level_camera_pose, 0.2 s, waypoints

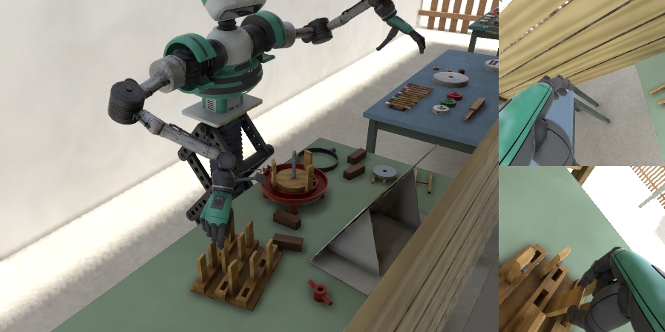R -98 801 926, 0 100 -2, -28 -2 -96, 14, tips 15 26 124, 15 66 125, 6 44 69, -10 41 61, -21 40 55. L 558 503 1642, -1 100 0, -95 -1 31, 96, tips 15 32 111, 21 -125 111, 4 -125 113, -12 -126 108, -30 -122 88. Base. Camera 1695, -2 52 86, 100 3 0
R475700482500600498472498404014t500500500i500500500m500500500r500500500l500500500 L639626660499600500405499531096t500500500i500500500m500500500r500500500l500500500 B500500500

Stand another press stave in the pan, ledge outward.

R475692482500600498473498404000t502521494i503480493m500500497r500500498l500500498 Lm500500499r500499500
